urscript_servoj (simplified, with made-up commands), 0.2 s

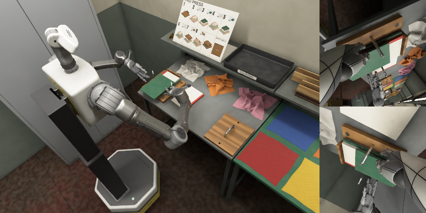R joints 22 39 -44 84 -70 37 -76, 587 -47 957, 30 93 20, 4 20 -98, 21, tips 30 104 101, 28 155 104, 6 128 133, -19 155 108. L joints 17 46 -33 77 -58 53 -93, 591 187 958, 26 -94 21, -4 21 98, 21, tips 30 -105 101, 29 -155 105, 6 -128 133, -19 -157 105. Torso joints 850. Base. Camera -156 -923 2050, 38 53 -76, 70 -70 -14
right: servoj([0.3875, 0.6734, -0.7644, 1.4730, -1.2278, 0.6532, -1.3326])
right: rq_move(203)
right: set_thumb([0.030, 0.104, 0.101])
right: set_index([0.028, 0.155, 0.104])
right: set_middle([0.006, 0.128, 0.133])
right: set_ring([-0.019, 0.155, 0.108])
left: servoj([0.2919, 0.7976, -0.5845, 1.3495, -1.0166, 0.9284, -1.6228])
left: rq_move(204)
left: set_thumb([0.030, -0.105, 0.101])
left: set_index([0.029, -0.155, 0.105])
left: set_middle([0.006, -0.128, 0.133])
left: set_ring([-0.019, -0.157, 0.105])
set_torso([0.850])
set_base([0.000, 0.000, 0.0000])

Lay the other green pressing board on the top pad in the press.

right: servoj([0.4356, 0.7062, -0.8178, 1.4948, -1.2702, 0.6688, -1.2387])
right: rq_move(202)
right: set_thumb([0.030, 0.104, 0.102])
right: set_ring([-0.019, 0.157, 0.105])
left: servoj([0.3162, 0.8323, -0.6242, 1.3811, -1.0554, 0.9329, -1.5619])
left: set_thumb([0.031, -0.104, 0.101])
left: set_index([0.029, -0.155, 0.104])
left: set_ring([-0.019, -0.156, 0.105])
